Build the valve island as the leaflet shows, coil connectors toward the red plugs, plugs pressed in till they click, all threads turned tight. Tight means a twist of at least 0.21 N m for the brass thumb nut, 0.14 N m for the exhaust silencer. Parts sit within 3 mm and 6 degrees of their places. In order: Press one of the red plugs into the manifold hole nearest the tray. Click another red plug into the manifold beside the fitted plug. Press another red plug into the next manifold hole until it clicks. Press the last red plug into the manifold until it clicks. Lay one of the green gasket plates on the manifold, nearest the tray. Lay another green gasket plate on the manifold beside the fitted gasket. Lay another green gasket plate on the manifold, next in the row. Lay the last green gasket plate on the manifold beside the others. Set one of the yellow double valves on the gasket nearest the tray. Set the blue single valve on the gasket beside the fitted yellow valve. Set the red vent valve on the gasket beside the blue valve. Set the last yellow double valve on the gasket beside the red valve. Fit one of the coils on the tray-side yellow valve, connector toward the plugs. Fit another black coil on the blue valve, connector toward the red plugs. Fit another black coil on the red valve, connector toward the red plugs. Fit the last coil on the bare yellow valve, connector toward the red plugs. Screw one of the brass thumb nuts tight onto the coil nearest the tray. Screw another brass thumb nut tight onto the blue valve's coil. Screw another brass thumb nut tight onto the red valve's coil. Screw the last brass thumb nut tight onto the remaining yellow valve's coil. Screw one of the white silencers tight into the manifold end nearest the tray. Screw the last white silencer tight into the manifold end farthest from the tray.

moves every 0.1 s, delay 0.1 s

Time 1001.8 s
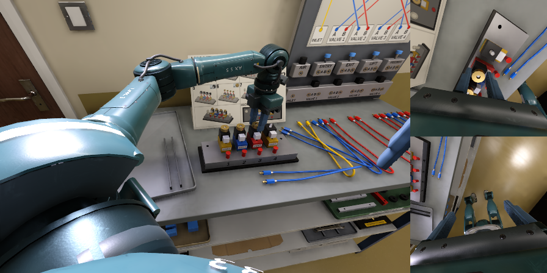C540 R566540277500600501570501428110e605498214 L543586370501600501540501408033e470540352 E546540

L500500500500449500500
L500500500500444500500e500498501
L500500500500443500500
L500500500501443500500
L500500500501443500500
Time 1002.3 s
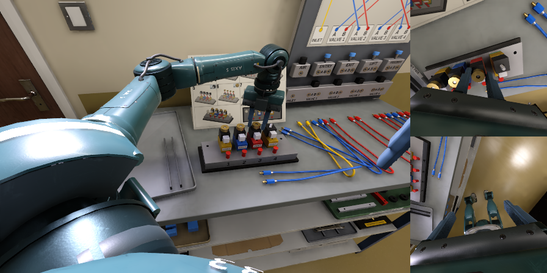C540 R566540277500600501570501428110e605498214 L543586370501600501593500462033e470540352 E546540

L500500500500443500500
L500500500500443499500
L500500500500443500500
L500500500500443500500e500498501
L500500500501443500500
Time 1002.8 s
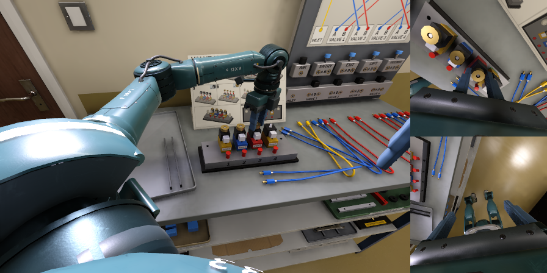C540 R566540277500600501570501428110e605498214 L543586370501600501570499572033e470541352 E546540

L499500500501443500500
L500500500500443500500
L500500500500443500500
L500500500500443500500
L500500500501443500500
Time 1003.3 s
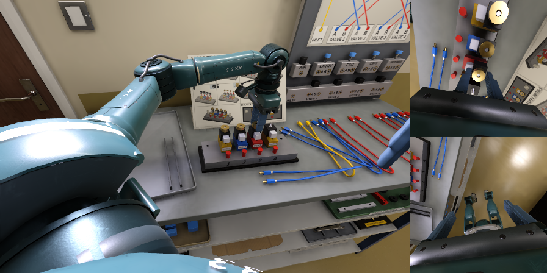C540 R566540277500600501570501428110e605498214 L543586370501600501471500596033e470540352 E546540

L500500500501443500500e500498501
L500500500500444500500
L500500500500443500500
L500500500500443500500
L500500500501443500500
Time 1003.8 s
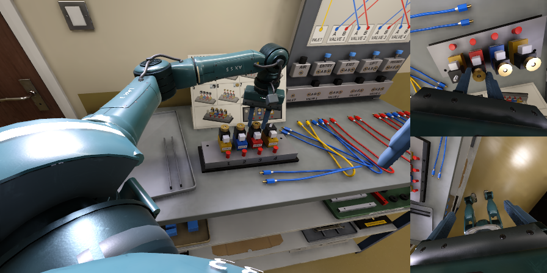C540 R566540277500600501570501428110e605498214 L543585370501600501402501520033e470540352 E546540

L500500500501456500500
L500500500500479500500
L500500500500494500485
hold
hold
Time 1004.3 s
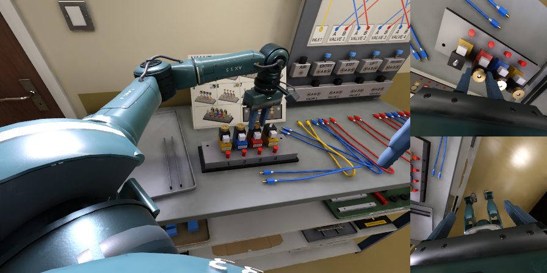C540 R566540277500600501570501428110e605498214 L543585370501600501409501459028e470540352 E546540

hold
L501500500500514500500
L501500500500536500500
L501500500499552500490
L501500500499557500500e500497501
